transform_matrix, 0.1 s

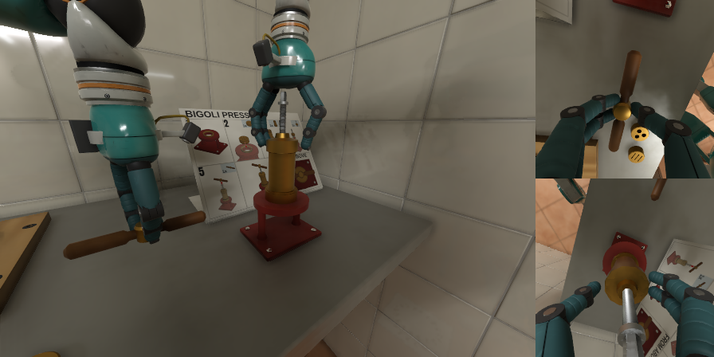R 529 -30 200, 0 3 -100, 50 86 2, 65, tips 0 -42 145, 12 40 146, -12 40 147. L 402 156 99, 1 0 -100, -72 -69 0, 14, tips 0 15 145, 12 -15 147, -12 -18 146. Base. Head 0 17. Camera 196 0 229, 96 0 -30, 0 -100 0
right matrix: -0.864 0.504 0.004 0.529 0.504 0.863 0.026 -0.030 0.010 0.025 -1.000 0.200; gripper: 0.065; thumb: 0.000 -0.042 0.145; index: 0.012 0.040 0.146; middle: -0.012 0.040 0.147
left matrix: 0.690 -0.724 0.006 0.402 -0.724 -0.690 0.000 0.156 0.004 -0.004 -1.000 0.099; gripper: 0.014; thumb: 0.000 0.015 0.145; index: 0.012 -0.015 0.147; middle: -0.012 -0.018 0.146
base: 0.000 0.000 0.000
head: 0.000 0.301

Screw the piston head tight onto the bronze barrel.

right matrix: -1.000 0.022 -0.001 0.529 0.022 0.999 0.027 -0.030 0.001 0.027 -1.000 0.201; gripper: 0.066; index: 0.012 0.041 0.146
left matrix: 0.690 -0.724 0.006 0.402 -0.724 -0.690 0.000 0.157 0.004 -0.004 -1.000 0.100; gripper: 0.000; thumb: 0.000 0.005 0.141; index: 0.012 -0.010 0.145; middle: -0.012 -0.007 0.142
head: 0.001 0.301
